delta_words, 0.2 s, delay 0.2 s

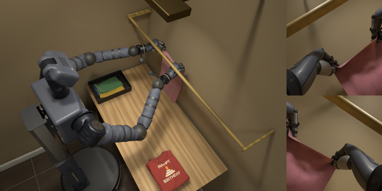R 284 1010 981, 63 50 59, 36 -87 35, 0, tips 15 41 126, 22 52 126, 3 49 126, -13 47 122, -28 49 110. L 192 1008 1149, 84 50 20, -49 87 -12, 0, tips 14 -38 125, 23 -49 125, 4 -47 125, -13 -47 121, -28 -48 109. Base. Camera 2248, 3 81 59, 100 -4 0

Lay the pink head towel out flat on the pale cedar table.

R left 61 down 25 near 33 tipaway 0t502522492i498486495m501493496r500501500l500500500 L left 61 down 25 near 32 tipaway 0 open 1t503479492i497511495m500505497r500500500l500499500 B500500500
